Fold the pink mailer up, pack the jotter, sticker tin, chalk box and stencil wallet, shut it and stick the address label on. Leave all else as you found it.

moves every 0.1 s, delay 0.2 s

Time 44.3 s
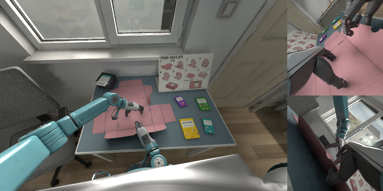C553 R498649307489574567455436563027t517517606i516576608m506544574e576608226 L487657332500600502403500475083t515502624i521404626m504404625e423588273

R498492525t500507498i501493498m500500497
R500497522502500501500t500511497i502491497
R502501519503500501500t499507499i500496499m500500497
R503505517504500500500t499503500i500500501m500500497
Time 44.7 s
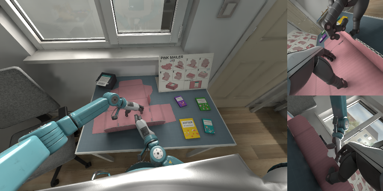C553 R498645316489572569456434561021t518520606i517570606m506544572e574609230 L487657332500600502403500475083t515502624i521404626m504404625e423588273

R505508517504500500500t499502501i499501502
R506510516504500500500t499502501i500499501
R507512514504500500500t499503500i500497499
R508512512504500501500t500504500i501495499
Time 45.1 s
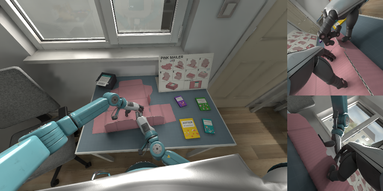C553 R499648322489568573456431557015t517526605i517569607m506544569e574610236 L487657332500600502403500475083t515502624i521404626m504404625e423588273

R508512510503500501500t500504500i501495499 Lm503499502
R506509508502500500500t500503500i501496499
Rt500504500i501496499
Rt499504500i500495499m500500499 Lm504500502
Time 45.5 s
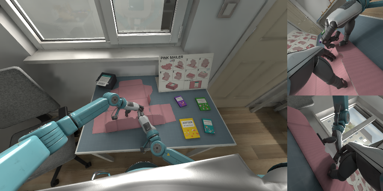C553 R501651324488565575457428555007t519531604i518563606m506544569e575610240 L487657332500600502403500475083t515502624i521404626m503403625e423588274

Rt499504500i500495499
R503502507501500500500t498492504i499506503m500500502
R502493504494500499500t497484504i498514503 Lm504500502
R502482500488500498500t496479504i498516502
